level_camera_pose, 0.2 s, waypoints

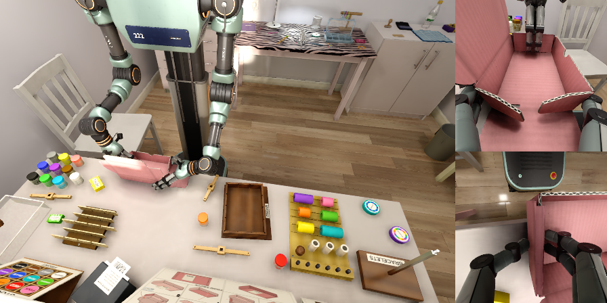R -455 796 629, 23 97 -4, 96 -23 -17, 20, tips 0 -10 142, 12 27 147, -12 27 147. L -278 794 591, -89 41 18, 20 0 98, 126, tips 0 78 143, 12 -77 144, -12 -78 145. Base. Camera 817, 1 74 67, 100 -1 0
R386699407523597496596477483020t500500500i500500500m500500500 L430698398411541518520500598126t500500500i500500500m500500500 B500500500

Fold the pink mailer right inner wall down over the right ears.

R387699407509600499598491483005t500502499i500497499m500497500 L431698398411541518520500598126t500498501i500501501m500499500
